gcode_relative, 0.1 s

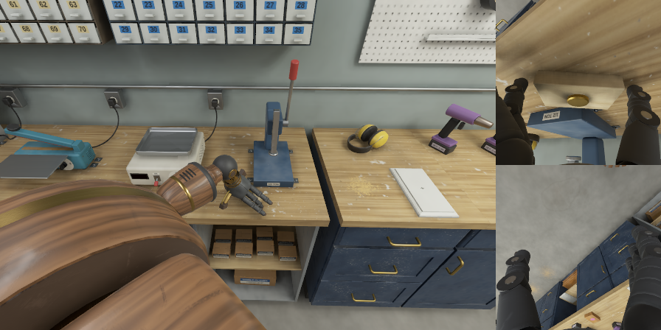R 436 -370 1299, 0 0 -100, 0 100 0, 126, tips 0 -75 145, 23 74 147, 0 74 147, -23 74 147. L 545 537 922, 40 8 -91, -19 98 0, 126, tips 0 76 145, 23 -102 129, 0 -74 147, -23 -102 129. Camera 109 61 1622, 53 55 -64, 72 -69 0

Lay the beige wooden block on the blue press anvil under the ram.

T2 G91 G1 X0.8 Y0.0 Z0.7
